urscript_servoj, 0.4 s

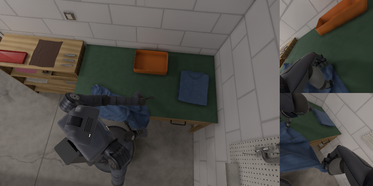R joints -26 16 -26 142 -26 -87 46, 302 -179 958, 0 0 -100, 94 -34 0, 0, tips 15 41 124, 22 50 126, 3 47 126, -12 47 122, -27 49 110. L joints 31 -2 -53 60 -11 -95 110, 533 74 822, 0 0 -100, -45 -89 0, 56, tips 15 -12 125, 21 -82 126, 4 -82 125, -13 -82 122, -27 -84 109. Torso joints 851. Base. Camera 144 -309 2361, 26 25 -93, 71 -70 0
servoj([-0.4587, 0.2708, -0.4491, 2.4794, -0.4567, -1.5151, 0.7944]) # right
rq_move(255) # right
set_thumb([0.015, 0.041, 0.124]) # right
set_index([0.022, 0.050, 0.126]) # right
set_middle([0.003, 0.047, 0.126]) # right
set_ring([-0.012, 0.047, 0.122]) # right
set_little([-0.027, 0.049, 0.110]) # right
servoj([0.5498, -0.0335, -0.9198, 1.0441, -0.1952, -1.6523, 1.9113]) # left
rq_move(107) # left
set_thumb([0.015, -0.012, 0.125]) # left
set_index([0.021, -0.082, 0.126]) # left
set_middle([0.004, -0.082, 0.125]) # left
set_ring([-0.013, -0.082, 0.122]) # left
set_little([-0.027, -0.084, 0.109]) # left
set_torso([0.851])
set_base([0.000, 0.000, 0.0000])

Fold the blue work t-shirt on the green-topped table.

set_thumb([0.022, 0.083, 0.097]) # right
set_index([0.017, 0.023, 0.110]) # right
set_middle([0.006, 0.035, 0.118]) # right
set_little([-0.028, 0.050, 0.110]) # right
servoj([0.5490, -0.0361, -0.9201, 1.0340, -0.1973, -1.6435, 1.9152]) # left
set_index([0.020, -0.083, 0.125]) # left
set_middle([0.004, -0.083, 0.126]) # left
set_base([0.000, 0.000, -0.0004])
